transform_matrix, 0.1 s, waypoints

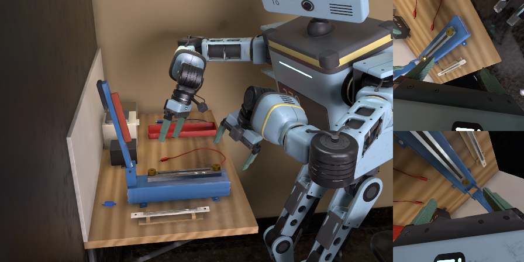R 502 -150 201, 40 8 -91, 63 70 33, 110. L 369 40 205, 22 -34 -91, -38 83 -41, 110. Base. Camera 875 1023 811, -33 -84 -44, -93 38 -1
right matrix: -0.666 0.630 0.400 0.502 0.709 0.701 0.077 -0.150 -0.232 0.335 -0.913 0.201; gripper: 0.110
left matrix: -0.897 -0.382 0.225 0.369 -0.439 0.831 -0.342 0.040 -0.056 -0.406 -0.912 0.205; gripper: 0.110
base: 0.000 0.000 0.000

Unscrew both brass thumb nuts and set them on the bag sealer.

right matrix: -0.682 0.653 0.331 0.512 0.707 0.704 0.066 -0.145 -0.190 0.279 -0.941 0.190; gripper: 0.073
left matrix: -0.896 -0.383 0.225 0.369 -0.441 0.830 -0.342 0.027 -0.055 -0.406 -0.912 0.198; gripper: 0.084
base: -0.001 0.000 0.000
